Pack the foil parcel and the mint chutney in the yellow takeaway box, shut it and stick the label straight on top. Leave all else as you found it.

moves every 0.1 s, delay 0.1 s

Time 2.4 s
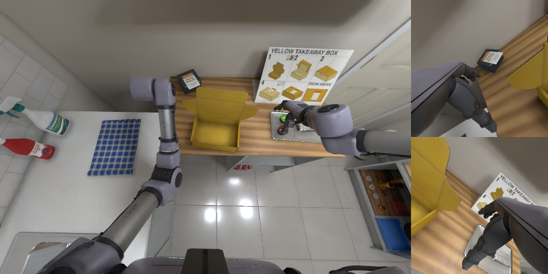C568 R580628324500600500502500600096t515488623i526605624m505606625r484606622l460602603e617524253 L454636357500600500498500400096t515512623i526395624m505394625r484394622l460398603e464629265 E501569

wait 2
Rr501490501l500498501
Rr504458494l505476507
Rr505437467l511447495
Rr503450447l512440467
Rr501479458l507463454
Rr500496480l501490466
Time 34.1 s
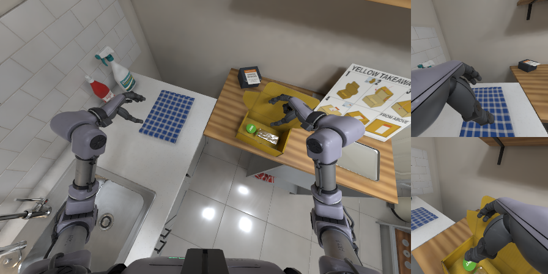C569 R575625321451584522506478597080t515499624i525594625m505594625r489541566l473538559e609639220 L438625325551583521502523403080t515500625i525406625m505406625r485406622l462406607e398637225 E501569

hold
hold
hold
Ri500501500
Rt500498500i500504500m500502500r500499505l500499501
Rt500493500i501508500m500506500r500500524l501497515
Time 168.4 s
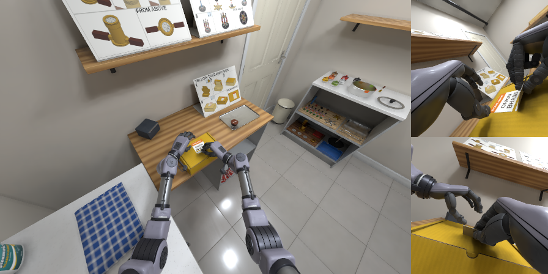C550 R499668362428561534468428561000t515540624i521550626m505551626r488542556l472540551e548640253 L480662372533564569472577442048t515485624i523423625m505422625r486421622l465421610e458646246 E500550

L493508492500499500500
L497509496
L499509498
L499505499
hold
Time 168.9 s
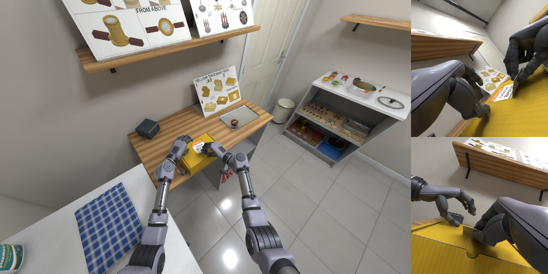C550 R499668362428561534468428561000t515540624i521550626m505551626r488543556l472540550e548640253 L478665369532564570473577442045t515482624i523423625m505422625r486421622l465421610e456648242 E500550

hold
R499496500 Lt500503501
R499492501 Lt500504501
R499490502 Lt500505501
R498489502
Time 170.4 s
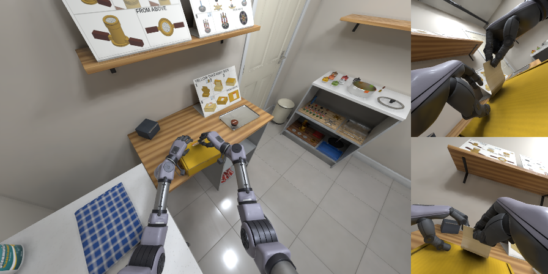C550 R492652372428561534468428561000t515539624i521550626m505549625r488543556l472540550e541635262 L475664374532564570473577442046t516483624i523423625m505422625r486421622l465421610e454648246 E500550

R499493502 Lt498508500
Lt497509500
hold
hold
R502502498 Lt497509500
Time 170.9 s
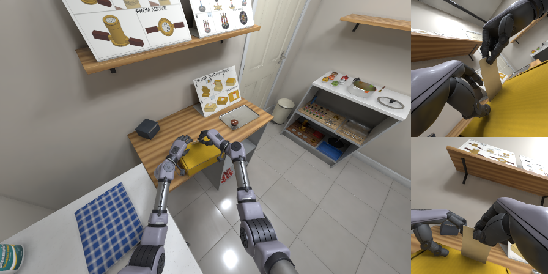C550 R492649373428561534468428561000t515539624i521550626m505550625r488543556l472540550e541634262 L475664374533564570473577442046t515483624i523423625m505422625r486421622l465421610e454648246 E500550

R505504496
R507506493 Lt497510500
R506509491
R505511491
R505511492
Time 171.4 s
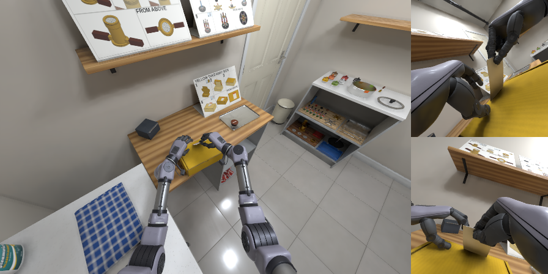C550 R495652370428561534468428561000t515539624i521550626m505550625r488543556l472540550e542637260 L475664374533564570473577442046t515483624i523423625m505422625r486421622l465421610e454648246 E500550

R505512492
R504513492
R503513493 Lt497510500
R503514494
R502514496
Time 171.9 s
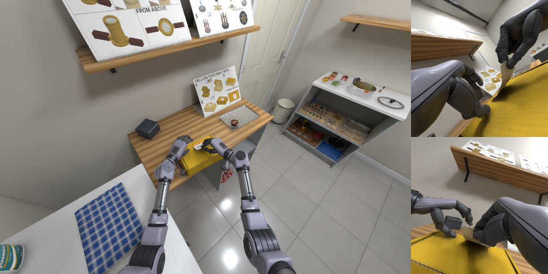C550 R497659366428561534468428561000t515539624i521550626m505550625r488543556l472540550e544641256 L475664374533564570473577442046t515484624i523423625m505422625r486421622l465421610e454648246 E500550

R502515496
R501515497 Lt497511500
R501514497
R500508498
hold
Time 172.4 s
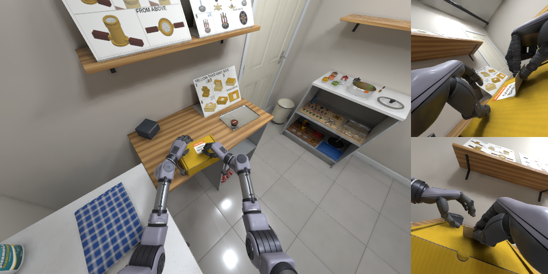C550 R498666364428561534468428561000t515539624i521550626m505550625r488543556l472540550e545642255 L475664374533564570473577442047t515484624i523423625m505422625r486421622l465421610e454648246 E500550

hold
R500500500
hold
R500500500500498500500
R500500501500496500500 L500502500500501500500
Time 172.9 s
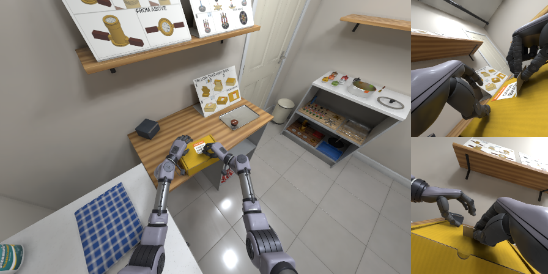C550 R498667364428561534468428561000t515539624i521550626m505550625r488543556l472540550e546641255 L475664374533564570473577442047t515484624i523423625m505422625r486421622l465421610e454648246 E500550

R500500501500497500500 L502496502500507500500
L505489504500512501500
L510490508500509501500
L517495511t501497500
Rm500497499 L519499513t502492500
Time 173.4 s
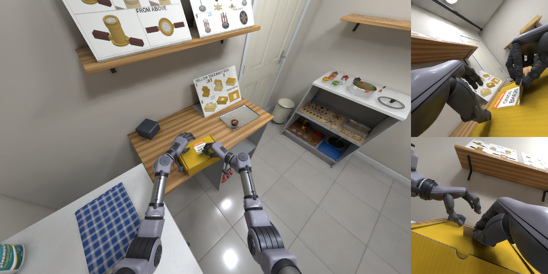C550 R501664361427561531466428560000t515539624i521550626m505550625r488543556l472540550e551637254 L483658372540564565466577445057t512494624i523423625m505422625r486421622l465421610e455642247 E500550

L519500514t502491500
L518500514t502494500
L518501512
L513505509
L506509505
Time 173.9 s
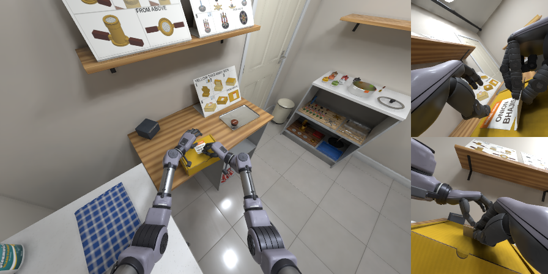C550 R500667360427561532466428560000t515539624i521550626m505550625r488543556l472540550e549641253 L492662378541564565466577446047t515484624i523423625m505422625r486421622l465421610e458639254 E500550

L502511502
L501511501
L501507501
L501503499t499505501
L502495497t499507501
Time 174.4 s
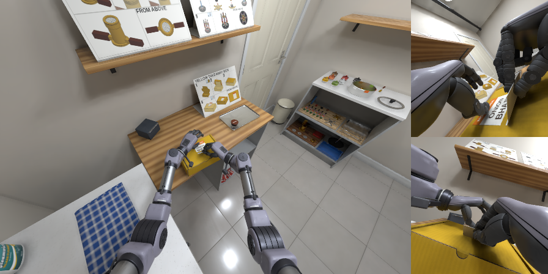C550 R500667360427561532466428560000t515539624i521550626m505550625r488543556l472540550e549641253 L493666380540564565466577446042t516479624i523423625m505422625r486421622l465421610e457637257 E500550

L503488494t499508501
L506489489
L508496485t500501500
L508504486t500498500
L505508491
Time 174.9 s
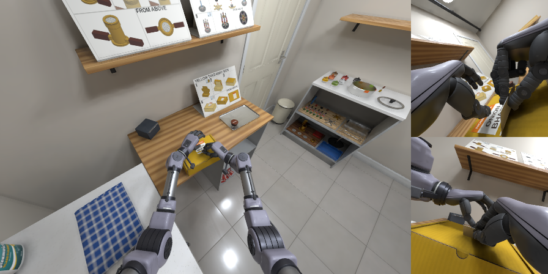C550 R498667364427561532466428560000t515539624i521550626m505550625r488543556l472540550e547640258 L493662379540564565466577446049t515486625i523423625m505422625r486421622l465421610e459640256 E500550

L502509497
L500510499
hold
Rt503517494 L500505499t500504500
Lt500507500
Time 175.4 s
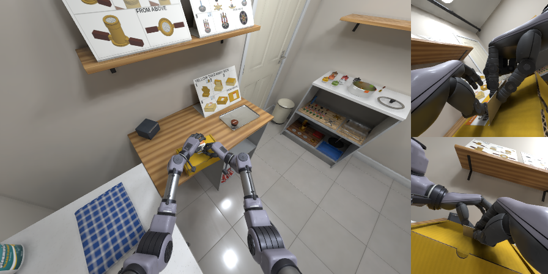C550 R500668360427561532466428560000t515539624i521550626m505550625r488543556l472540550e549641253 L496666373540564565466577446042t515479624i523423625m505422625r486421622l465421610e462642250 E500550

Lt500508500
Rt502512496i499494498m500498499 Lt500509501
Rt501504499i500498500m500499500 Lt500510501
Rt500499500i500501500m500501500 Lt500511501
Lt500512501
Rt500499500i500502501m500501500 Lt499513501
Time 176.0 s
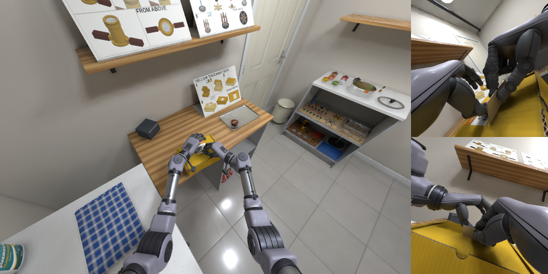C550 R498666365427561532466428560000t515538625i521550626m505550625r488543556l472540550e547640258 L494665378540564565466577446042t515480624i523423625m505422625r486421622l465421610e460641254 E500550

Ri500503501m500502500 Lt499513501
Rt500498500i500505501m500504500 Lt499514501
Rt500493500i501508500m500509500r500499503l500499502 Lt499514500
Rt500488499i501509500m500511500r500499505l501498505 Lt499515500
Rt500487499i501511499m500510500r500499505l501498506 Lt499516500
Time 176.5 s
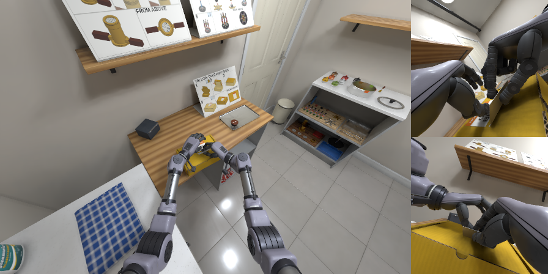C550 R498666365427561532466428560008t515533625i521556627m505557625r488542557l472540552e547640258 L494665378540564565466577446044t515481624i523423625m505422625r486421622l465421610e460641254 E500550

Rt500489498i501508499r500499506l500498505
Rr500499505l500499504 Lt499516501
Rt500496500r500499504 Lt498516500
Lt498516500
R502501498t500499501l500500501 Lt497516500
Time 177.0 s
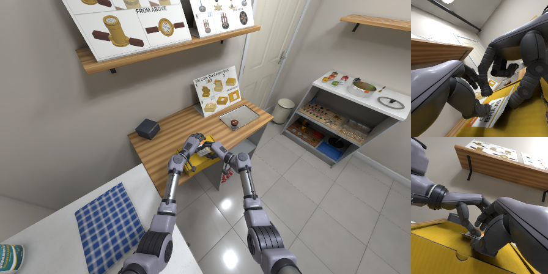C550 R499665362426560531465427559028t515522623i522565625m505565625r489540565l473537559e550638256 L495663375539564566467577445045t516483624i523423625m505422625r486421622l465421610e463640251 E500550

R503501495 Lt497517500
R505500492t500500501
R506500490t501500501
R507499489
R506499489t503500501 Lt495516500
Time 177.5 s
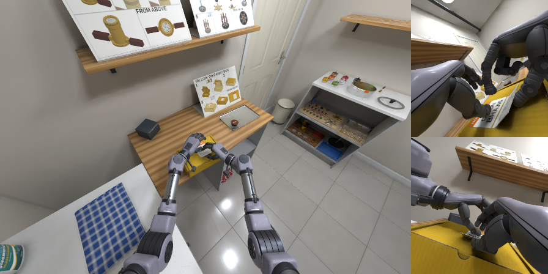C550 R501665360427561531465427559026t513524624i522565625m505565625r489540565l473537559e550640253 L495662375540564566467577445046t517484624i523423625m505422625r486421622l465421610e463640251 E500550

R505499491
R504500493
Rt504500500 Lt494516499
Rt500502499 L500507499t495517499
Rt499503499
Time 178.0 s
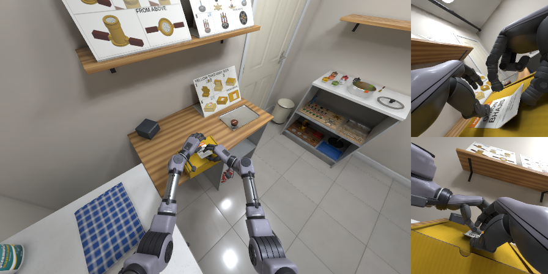C550 R501666359427561532466428560026t516525625i522565625m505565625r489540565l473537559e548645251 L494664378541564565466577445046t515483624i523423625m505422625r486421622l465421610e460641254 E500550

Rt499503500
Rt499502500 Lt495518500
L498507501
Rt500501500 L495507506
L493507510t495517499
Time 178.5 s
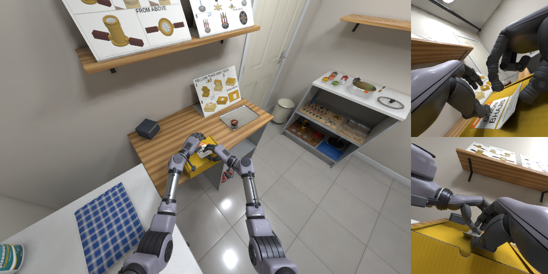C550 R501666359427561532466428560022t515528624i522565625m505565625r489540565l473537559e548645251 L494664378541564565466577445046t516483624i523423625m505422625r486421622l465421610e460641254 E500550

L492506511
L491507510
L490506511
L490506511
L491506510t494517499
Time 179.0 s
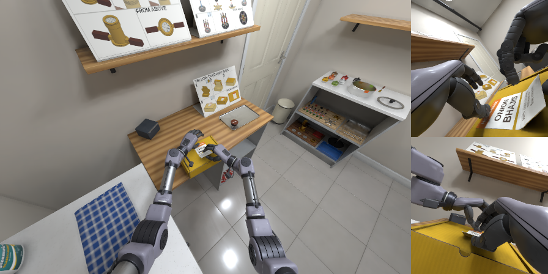C550 R501666359427561532466428560022t515529625i522565625m505565625r489540565l473537559e548645251 L490664385541564565466577445046t516483624i523423625m505422625r486421622l465421610e456636261 E500550

L491506510
L491506510t494516499
L492506507t496514500
hold
R500501499 L497506498t496512500
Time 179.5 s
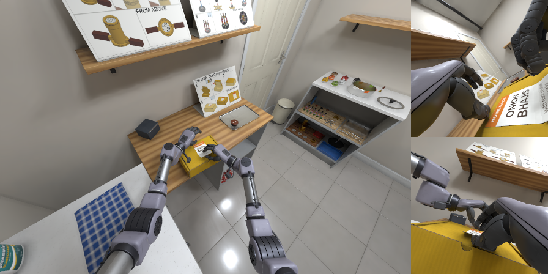C550 R502664357427561531465428559020t516530624i522565625m505565625r489540565l473537559e551643250 L488662388540564566467577445047t515484624i523423625m505422625r486421622l465421610e454627266 E500550

Rt499497500
hold
L500502496
Rt499497501 L504494491500497500500t496512500
Rt500499500 L508491485t497511500
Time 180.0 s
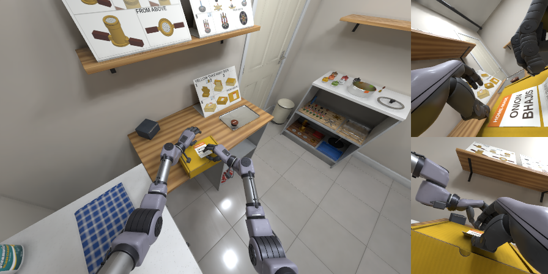C550 R502664357427561530465428559022t515528624i522565625m505565625r489540565l473537559e551643250 L488662387539565566467576445050t512488624i523423625m505422625r486421622l465421610e454628265 E500550

Rt500501500 L512494481501498500500t501504500
L512498480t502500500
L512500478t503492501
L511502480t503491501
L510504483t502492501
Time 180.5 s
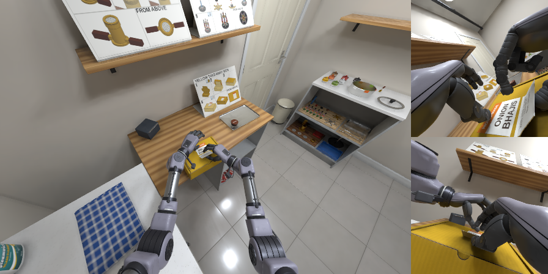C550 R503667355427561532466428560022t515529624i522565625m505565625r489540565l473537560e550645247 L495662374538564567468577445053t513490624i523423625m505422625r486421622l465421610e462641251 E500550

L507506488
L505509492t501498500
R501500499 L503509495
R503500496
R505501494 Lt500504500
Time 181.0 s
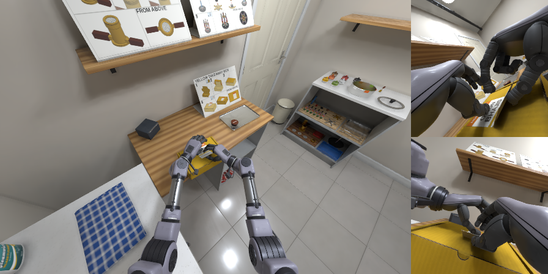C550 R504667354427561532466428560022t515529624i522565625m505565625r489540565l473537560e550645247 L498666369538564567468577445043t515481624i523423625m505422625r486421622l465421610e466645245 E500550

R505501494
R505500494 Lt501506500
R506500493 Lt501507500
R504500495
Lt501508501
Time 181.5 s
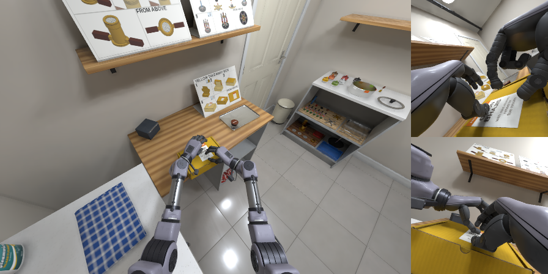C550 R506667351427561532466428560022t515529624i522565625m505565625r489540565l473537560e552648243 L498666369538564567468577445044t515481624i523423625m505422625r486421622l465421610e466645245 E500550

hold
L500503499t501508501
Lt500508501
R503500493t500496500i500503500m500504500 L500497499t500509501
R508498481t500494500i501506500m500506500 L499487499
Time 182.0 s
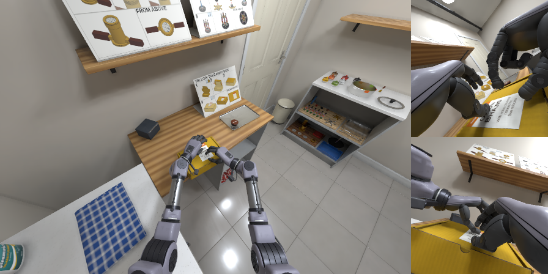C550 R504666355427561532466428560022t515529624i522565625m505565625r489540565l473537560e550647247 L496665374538564567468577445045t515482624i523423625m505422625r486421622l465421610e464644249 E500550

R508504477t500497500i500503500m500503500 L497482499499499500500t500507500
R501514486t500496500i500504500m500504500 L497487499t500498500
R497516495t500494500i501506500m500506500 Lt500495500
Rt500490500i501509500m500509500 Lt500494500
Rt500491500i501509500m500509500
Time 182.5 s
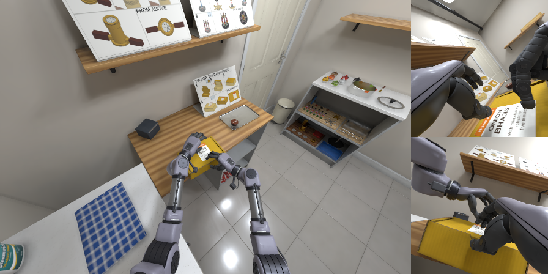C550 R508671344427561532466428560039t515520624i523574625m505574625r489540566l473537560e553652235 L497660369538564567468576444050t515487625i523423625m505422625r486421622l465421610e468645244 E500550

R500500500
hold
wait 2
R500500501
hold
hold
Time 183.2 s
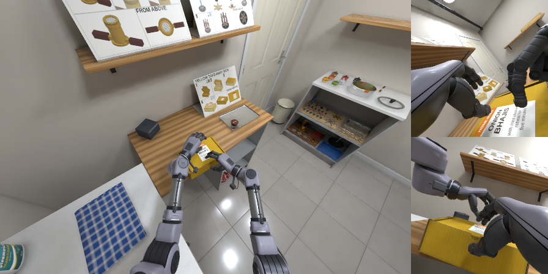C550 R508671344427561532466428560053t515513624i524581625m505581625r489540566l473537560e553652235 L497660369538564567468576444047t516484625i523423625m505422625r486421622l465421610e468645244 E500550

R500500500
hold
R499500501t500499500 L497499501
R497502505i500501500 L483493502500504500500
R493503510 L468487503500507500500t499501500i500498500m500499500r500499500l500499500
R490502514 L463484502500505500500
R490501516 L468482499499503500500
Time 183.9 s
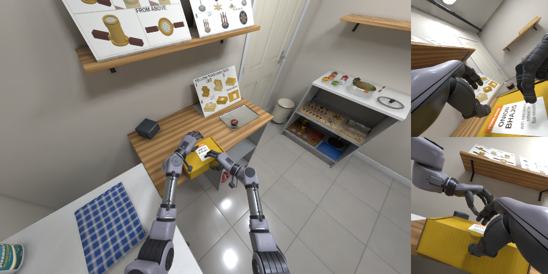C550 R504671351427561532466428560054t514512624i524582625m505581625r489540566l473537560e550650243 L488656374541565565465576446047t515484625i523422625m505422625r486421622l465421610e459644250 E500550

R490500517 L474483495t500502500i500498500m500498500r500498500l500498500
R488500518 L475483494i500499500m500499500r500499500l500499500
R488500519 L474483494499500501500t500503500i500497500m500497500r500497500l499497500
R489500519 L475482494t500501500i500499500m500499500r500499500l500499500
R489499519 L475482494499500501500t500504500i500497500m500496500r500497500l499497500
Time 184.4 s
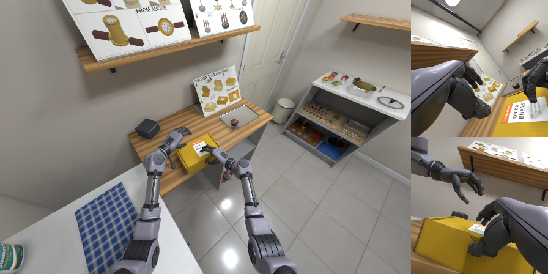C550 R501672355427561531466428560055t515512624i524582625m505581625r489540566l473537560e549644249 L475648367542566563463575445052t515487625i524420625m505420625r486419622l465419610e450647246 E500550

R489500517 L477484493
R493500511t501500500 L485490496499500500500i500498500
hold
hold
hold
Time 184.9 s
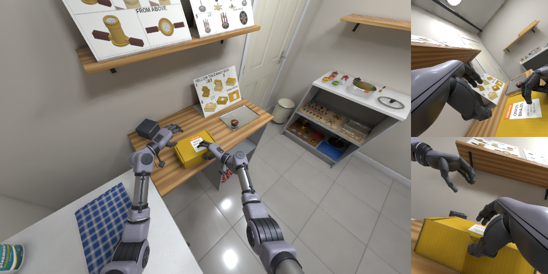C550 R498669363427561531466428560055t515512624i524582625m505581625r489540566l473537560e550633259 L467638365541567562463574444059t515490625i524417625m505416625r486416622l464416610e444644245 E500550

R500499500494500496500t499500500
R501497500488500493500
R502496500485500492500
R502498501485500492500
R502501501489500493500
